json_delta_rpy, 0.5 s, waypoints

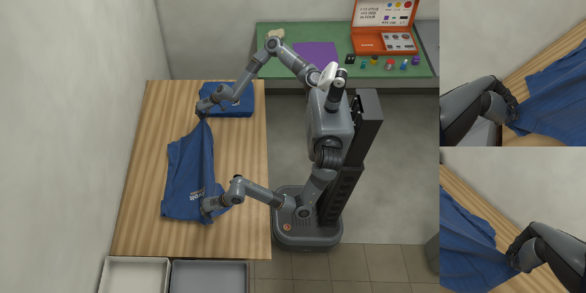R 676 -236 161, 17 3 -99, 98 9 17, 0, tips 15 37 124, 24 51 125, 6 50 126, -13 47 121. L 605 345 162, 17 2 -98, -98 -9 -17, 0, tips 16 -37 125, 24 -54 125, 6 -52 127, -13 -48 121. Base. Camera 443 1104 1758, 6 -58 -81, -100 -4 -5

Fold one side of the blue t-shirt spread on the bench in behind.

{"right": {"position": {"x": 29.5, "y": -1.8, "z": 43.2}, "rotation": {"roll": 0.1, "pitch": -3.5, "yaw": -0.6}, "thumb": {"thumb_x": 5.6, "thumb_y": 31.4, "thumb_z": -14.4}, "index": {"index_x": -1.9, "index_y": -17.7, "index_z": -8.6}, "middle": {"middle_x": 0.0, "middle_y": -11.8, "middle_z": -6.2}, "ring": {"ring_x": -0.1, "ring_y": 0.7, "ring_z": 0.0}}, "left": {"position": {"x": 38.8, "y": -1.3, "z": 41.7}, "rotation": {"roll": 0.3, "pitch": -3.7, "yaw": -0.7}, "thumb": {"thumb_x": 4.9, "thumb_y": -32.7, "thumb_z": -14.7}, "index": {"index_x": -1.1, "index_y": 18.8, "index_z": -8.7}, "middle": {"middle_x": 0.0, "middle_y": 13.3, "middle_z": -6.8}, "ring": {"ring_x": -0.4, "ring_y": -0.3, "ring_z": -0.1}}, "base": {"forward": 0.2, "left": 0.0, "turn_left": 0.0}}
